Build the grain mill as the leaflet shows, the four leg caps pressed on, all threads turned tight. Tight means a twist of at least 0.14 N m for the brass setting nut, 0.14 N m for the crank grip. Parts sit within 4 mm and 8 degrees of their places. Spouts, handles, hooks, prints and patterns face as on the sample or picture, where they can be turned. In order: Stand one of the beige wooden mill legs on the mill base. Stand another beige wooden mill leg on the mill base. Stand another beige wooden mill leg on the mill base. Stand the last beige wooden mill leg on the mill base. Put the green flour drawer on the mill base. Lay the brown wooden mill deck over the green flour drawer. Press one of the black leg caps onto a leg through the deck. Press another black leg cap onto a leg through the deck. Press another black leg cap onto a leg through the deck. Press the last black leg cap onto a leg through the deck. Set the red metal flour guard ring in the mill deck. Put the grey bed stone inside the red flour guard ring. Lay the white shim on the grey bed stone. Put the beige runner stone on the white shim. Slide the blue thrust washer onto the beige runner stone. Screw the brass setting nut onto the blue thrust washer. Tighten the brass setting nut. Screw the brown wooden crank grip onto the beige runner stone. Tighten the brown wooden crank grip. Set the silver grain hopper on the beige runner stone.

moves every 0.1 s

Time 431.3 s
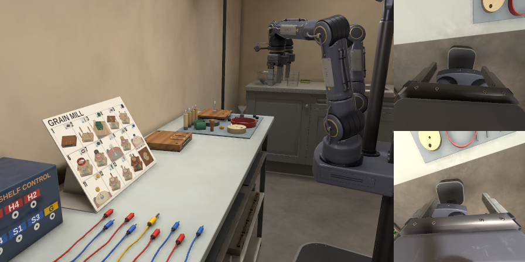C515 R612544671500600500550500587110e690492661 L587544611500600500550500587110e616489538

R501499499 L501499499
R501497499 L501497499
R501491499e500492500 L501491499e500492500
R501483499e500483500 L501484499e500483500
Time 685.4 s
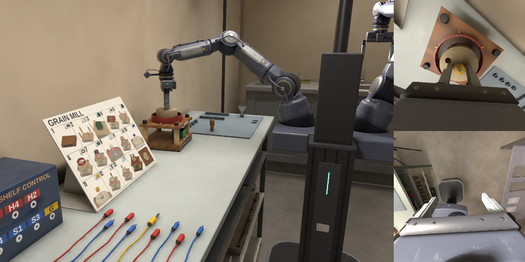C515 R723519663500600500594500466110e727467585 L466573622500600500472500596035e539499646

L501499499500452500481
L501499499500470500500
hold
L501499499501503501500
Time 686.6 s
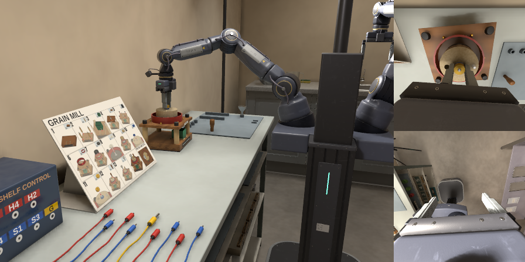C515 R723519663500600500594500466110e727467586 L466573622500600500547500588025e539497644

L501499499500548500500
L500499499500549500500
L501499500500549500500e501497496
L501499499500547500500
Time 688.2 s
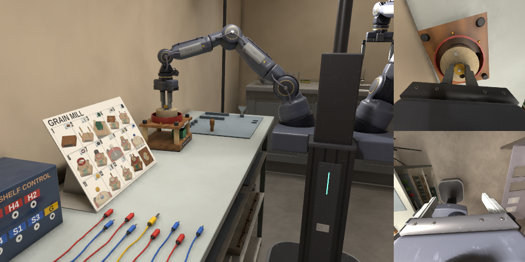C515 R723519663500600500594500466110e727467585 L465573622500600500584500446025e539493636

hold
L501499499500502500510
hold
L501499499500497500500
L501499499500488501500
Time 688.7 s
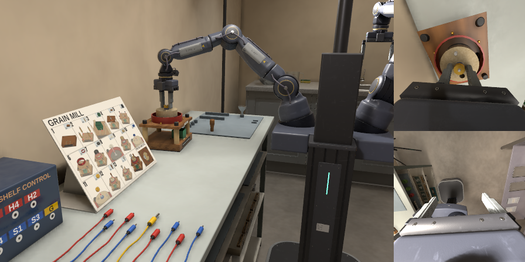C515 R723519663500600500594500466110e727467586 L466573622500600500585499447035e539493636

L501499499500472501500
L501499499500457500500
L501500500501450500500
L501499500501450500500e499505510
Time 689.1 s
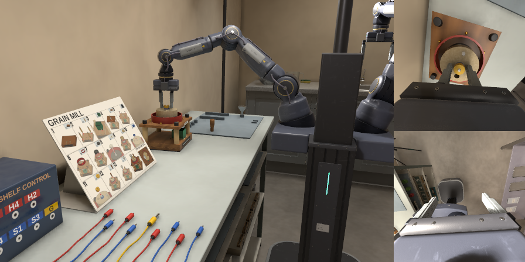C515 R723519663500600500594500466110e727467586 L465573622500600500600500500035e540494638

L502499499500449500500
L501499499500448500500
L501499499500449500500
L501499499500449500500
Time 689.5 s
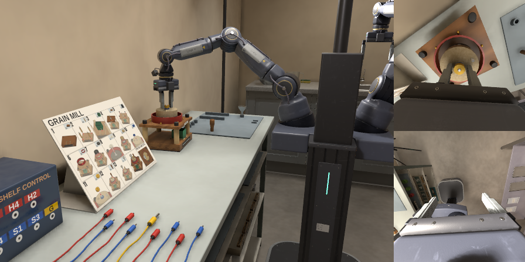C515 R723520663500600500594500466110e727467585 L466573622500600500573500568035e539496642

L501500500500449500500
L501500499500448500500
L501499499500449500500
L501498499500449500500e498508509
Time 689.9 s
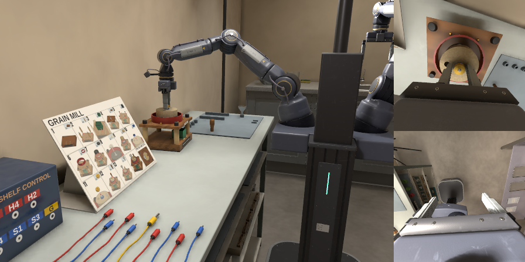C515 R723519663500600500594500466110e727467585 L466573622500600500515500599035e539498645

L501499499501450500500
L501499499501449500500
L501499499500448500500
L501499500500452500481
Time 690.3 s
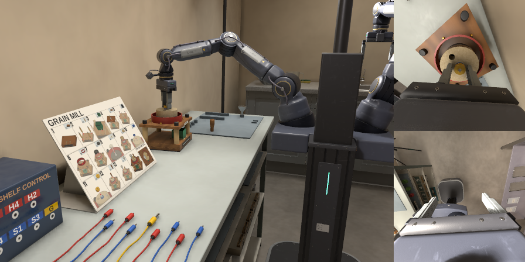C515 R723519663500600500594500466110e727467585 L466573622500600500443500582035e538501648

L501499499500469500500
hold
L501499499500503500500
L501499499500513500500
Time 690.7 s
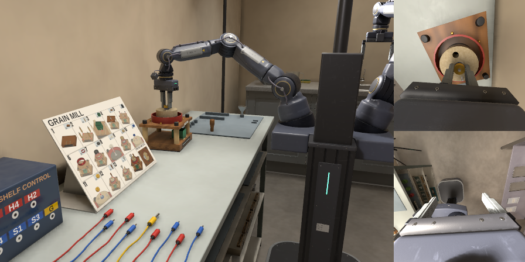C515 R723519663500600500594500466110e727467585 L466573622500600500418500557025e538502649

L501499499500528500500
L501499499500541500500e501497497
L501499498500547500500
L501499499500548500500
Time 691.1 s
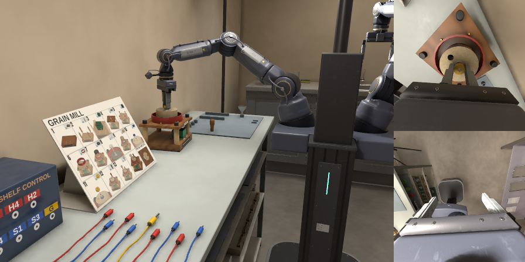C515 R723520663500600500594500466110e727467585 L466573622500600500459500591026e538500647

L501499499500546500500
L501499499500547500500
L501499499500549500500
L501500499500548500500
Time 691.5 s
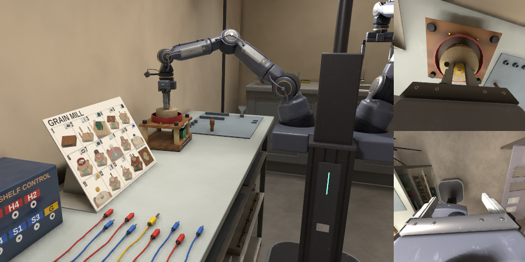C515 R723519663500600500594500466110e727467585 L466573622500600500526500597026e539497644

L500500499500547500500e500497496
L500499499500547500500
L501499499500547500500
L501499499501545500500
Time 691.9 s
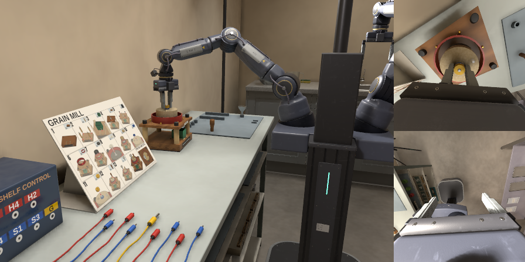C515 R723520663500600500594500466110e727467586 L466573622500600500581500558027e539496642

L501499499501529500500
L501499500500511500500
hold
hold
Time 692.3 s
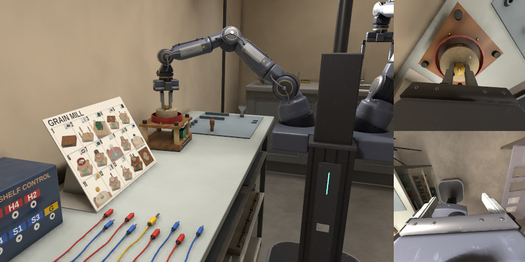C515 R723519663500600500594500466110e727467585 L466573622500600500593500536024e539495640

L501499500500517500500
L501499500500535500500
L501499499500543500500
L501499499501540500500
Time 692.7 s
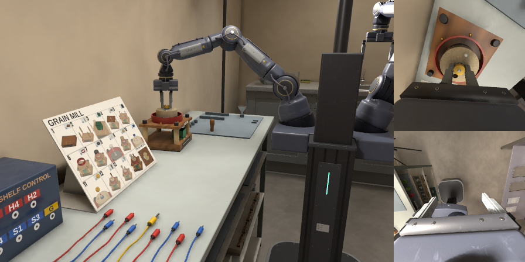C515 R723519663500600500594500466110e727467585 L465573622500600500600500505027e539494639

L501499499501526500500
hold
hold
hold
L502499499500500500510
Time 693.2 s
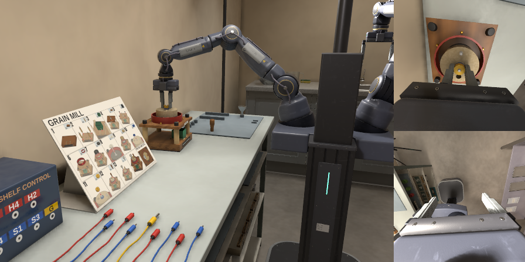C515 R723519663500600500594500466110e727467585 L465573622500600500597500474025e539493637

L502499499500500500509
hold
L501499499
hold
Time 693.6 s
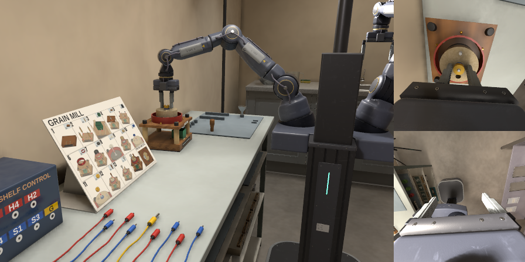C515 R723520663500600500594500466110e727467585 L466573622500600500597500474034e539493637

hold
hold
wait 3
L501492499
L502485500500500501508
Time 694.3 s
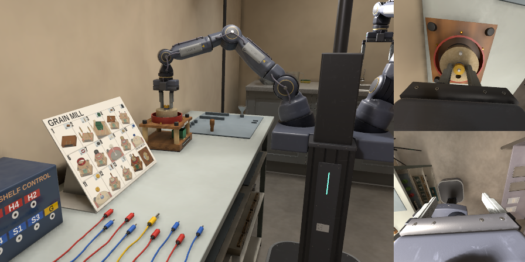C515 R723519663500600500594500466110e727467585 L466572622500600500597500474034e540493637

L505479503500497501500
L509479507500494500500
L513484510500489500500
L516492512500484500500e514490509
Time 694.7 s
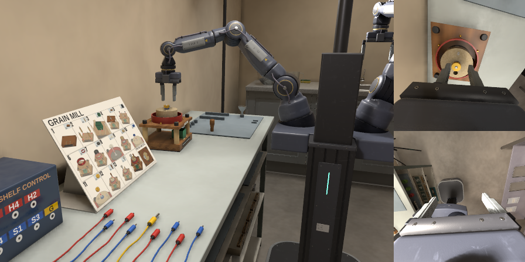C515 R723519663500600500594500466110e727467585 L468565625500600500598500480042e544488638

L518498513500482500500
L518502514500482499500
L517503514500482499500
L516505513500482500500
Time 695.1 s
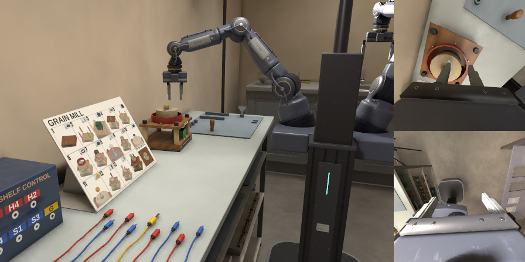C515 R723519663500600500594500466110e727467585 L476565632500600500599500511042e550484642

L516506513500482500500
L517507514500482500500
L517506513500481500500
L517507513500481500500
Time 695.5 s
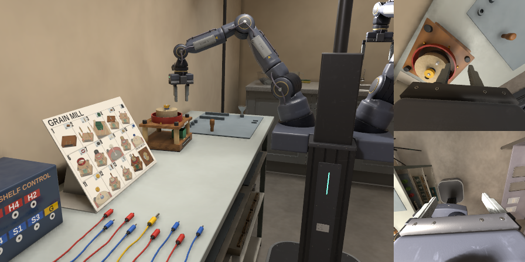C515 R723520663500600500594500466110e727467585 L483568638500600500593500537042e556481643

L516507513500482500500
L516507512500483500500
L516508513501482500500
L516508513501482500500
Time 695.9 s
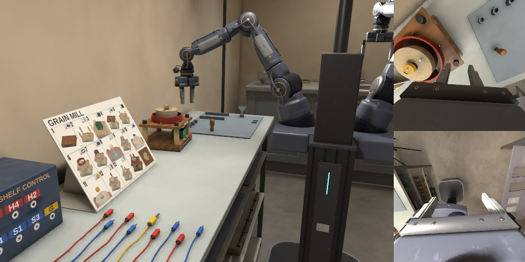C515 R723520663500600500594500466110e727467585 L490571644500600500579500561042e560478644

L516508513500482500500
L516508513500481500500
L516508512500481500500
L516508512500482500500
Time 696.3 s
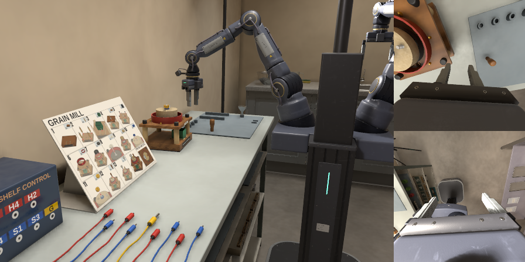C515 R723520663500600500594500466110e727467586 L496575650500600500560500580042e563477645

L516508513500482500500
L515508513500482500500
L516508513500482500500
L516508512500482500500
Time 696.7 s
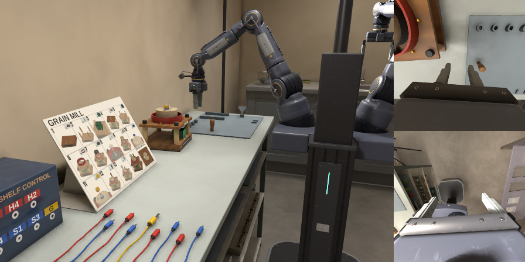C515 R723520663500600500594500466110e727467585 L503579656500600499536501593042e566476646

L516508513501481500500
L516509512501482500500
L515509512500482500500
L516508513500482500500
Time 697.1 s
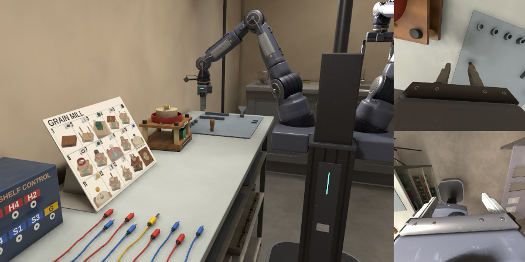C515 R723520663500600500594500466110e727467585 L509583661500600500509500600042e569475648

L516508513500482500500
L515508512500482500500e507502511
L515508512501482500500e508502512
L516508512501482500500e508502511
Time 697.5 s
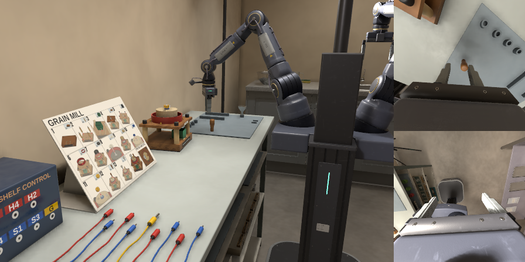C515 R723520663500600500594500466110e727467585 L516587668500600500482500598042e572476652

L514510511500483500500e506504511
L513513510500485500500
L508514506500491500500
L504514502
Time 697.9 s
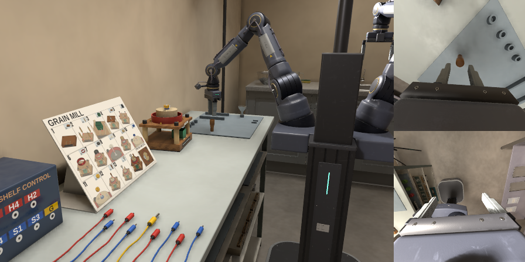C515 R723520664500600500594500466110e727467585 L521593672500600500462500593042e574478657

L501509500
L501502499
hold
hold
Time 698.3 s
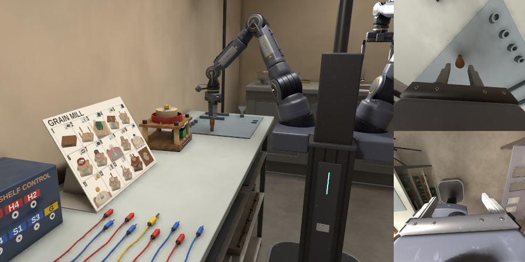C515 R723520663500600500594500466110e727467585 L521595672500600500462500592042e573479659

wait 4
L499499499
hold
hold
hold
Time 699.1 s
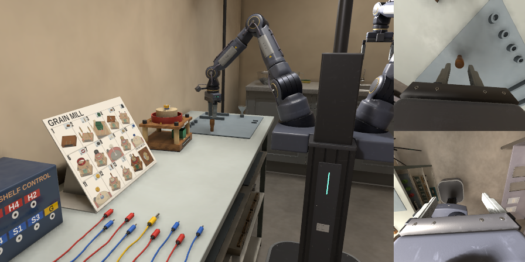C515 R723520664500600500594500466110e727467586 L521595672500600500462500592042e573479659

L501505499
L501512499
L500520499
L500523499
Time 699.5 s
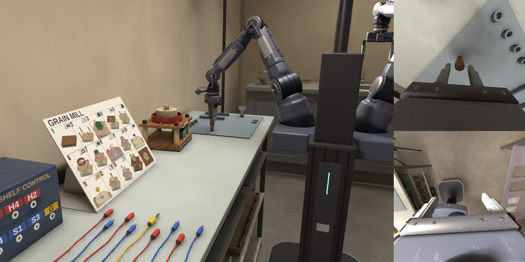C515 R723520663500600500594500466110e727467585 L521599672500600500462500593042e571482662

L500520499
L500513499
L500506499
L501501499
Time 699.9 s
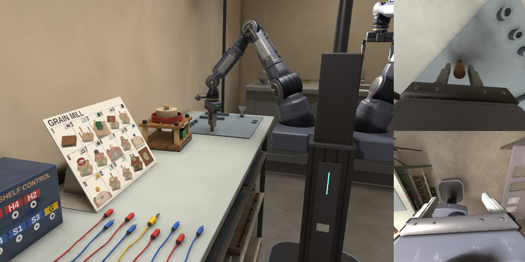C515 R723520663500600500594500466110e727467585 L521606672500600500462500592042e568486665

hold
L500499498500500500471
hold
L500499499
hold
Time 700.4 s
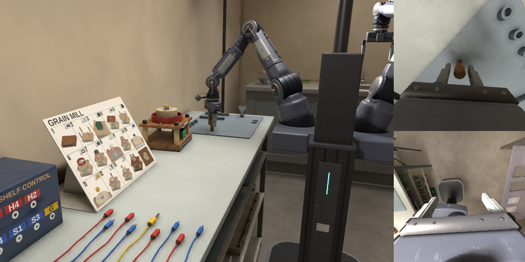C515 R723520664500600500594500466110e727467585 L521606672500600500462500592037e568486665

hold
hold
hold
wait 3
L500493498
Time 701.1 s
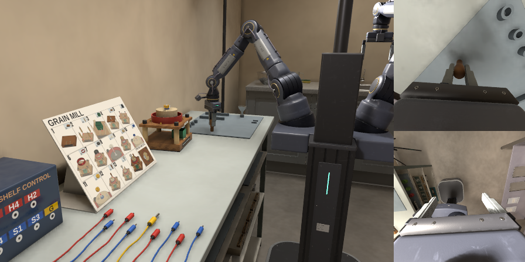C515 R723520664500600500594500466110e727467586 L521606672500600500462500592024e568486665

L499486498501499500500
L496483496501494500500
L493483493500488500500
L491485491500484500500
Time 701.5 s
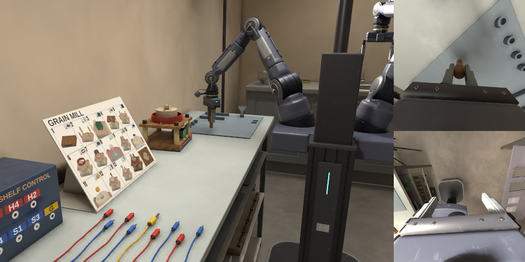C515 R723520663500600500594500466110e727467585 L519600671500600500454500589024e570483662

L489486491500482500500
L488487490500481500500
L489487490500482500500
L489487490500482500500
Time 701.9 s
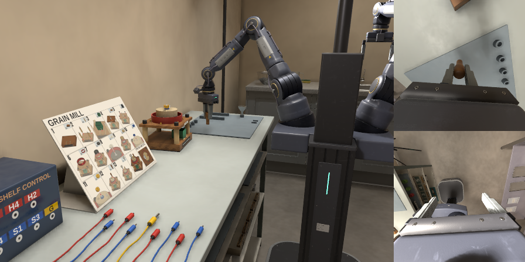C515 R723520664500600500594500466110e727467586 L514595667500600500431500573024e571482661

L489487490500482500500
L489487490500482500500
L489487490500482500500
L488487490500481500500
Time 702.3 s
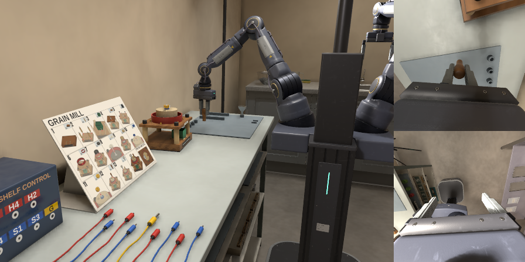C515 R723520663500600500594500466110e727467586 L510589664500600500414500552024e571482661

L489487490500482500500
L489487490500481500500
L489487490500481500500
L489487490500482500500
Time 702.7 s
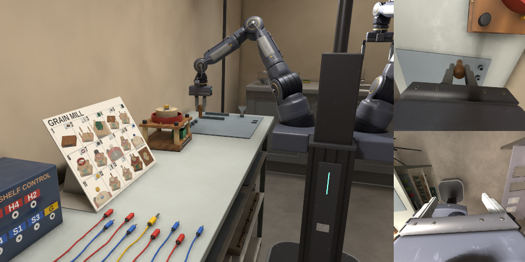C515 R723520663500600500594500466110e727467586 L505585660500600500404500529024e570482662

L488487490500482500500
L489488490500482500500
L489487489500482501500
L489487490500482501500
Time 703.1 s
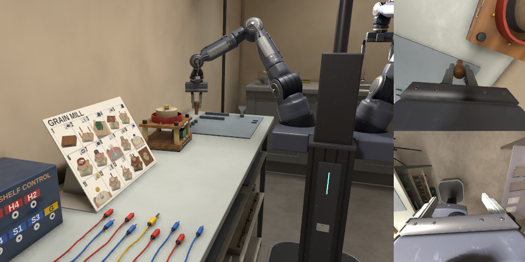C515 R723520663500600500594500466110e727467585 L500580656500600500400500502024e569484662

L488487489500481500500e495507505
L488488490500481500500e494508505
L489488490501482500500e493506503
L489488489501482500500
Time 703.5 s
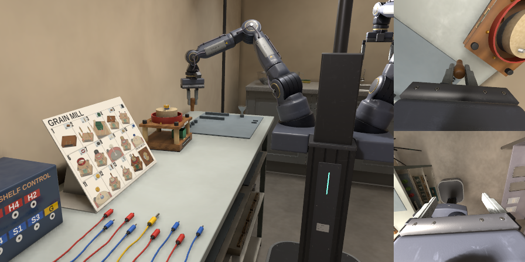C515 R723520664500600500594500466110e727467586 L494574652500600500404500471024e566486664

L488488489500482500500
L488488490500482500500
L488488490500482500500
L488488489500481500500
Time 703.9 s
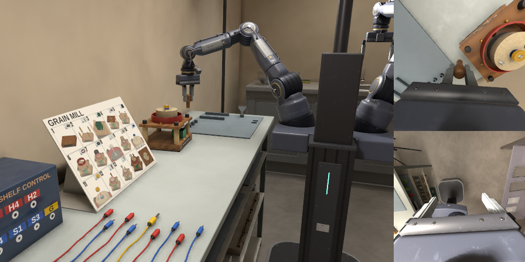C515 R723520663500600500594500466110e727467585 L489569648500600500416500446024e562489664

L488489489500481500500
L488489489500482500500
L488489489500482501500
L488489488500482501500
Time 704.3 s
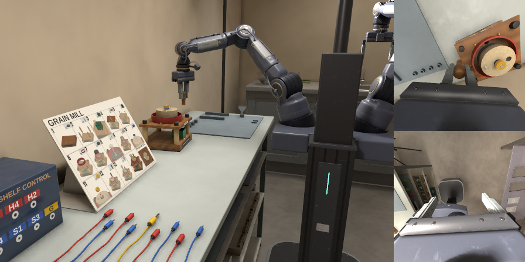C515 R723520663500600500594500466110e727467585 L484565644500600500433500425024e558492664

L488490488500481500500
L488490489500482500500
L487490489500482500500
L487490488500481500500
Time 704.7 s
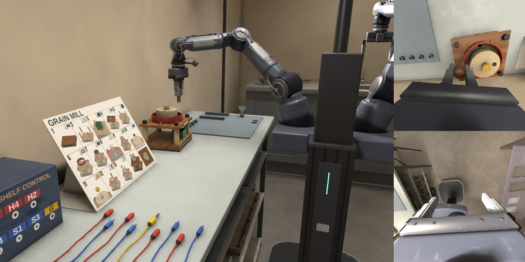C515 R723520663500600500594500466110e727467585 L478560639500600500456500410024e552495662

L487491488500481500500
L487492489501482501500
L487493488501482501500
L487495488500482500500
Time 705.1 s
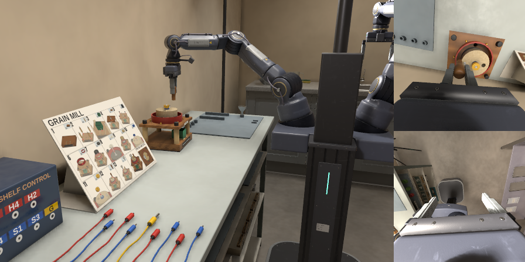C515 R723520663500600500594500466110e727467586 L472557635500600500483500401024e546499659

L487497488500483500500
L491503492500490500500
L495508495500496500500e493510500
L498506497
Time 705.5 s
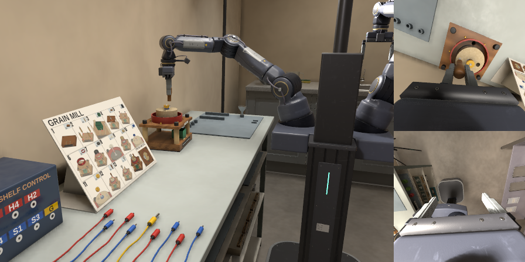C515 R723519663500600500594500466110e727467586 L468559632500600500500500400024e541504657

hold
L501499499
hold
hold
hold
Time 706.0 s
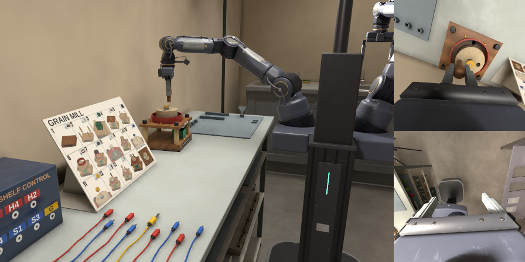C515 R723520663500600500594500466110e727467585 L467559631500600500500500400024e541504657

L502502499
L502505498
L501506499
L501507499
